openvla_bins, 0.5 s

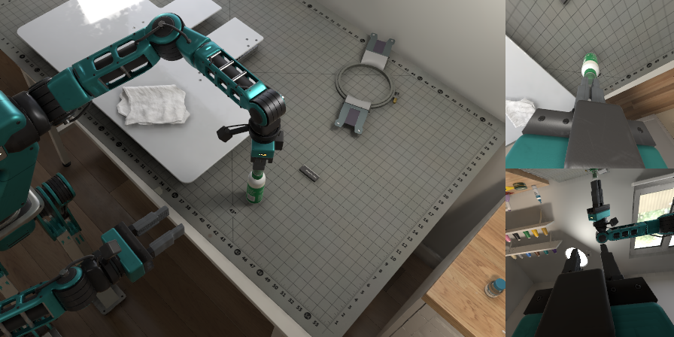R -159 104 1010, 75 -52 41, -66 -66 36, 40. L 15 -14 1247, -7 53 85, -1 85 -53, 7. Camera 1214, 7 -54 -84

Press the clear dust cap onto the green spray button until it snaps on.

128 128 128 128 128 128 107 131 101 85 128 128 128 109
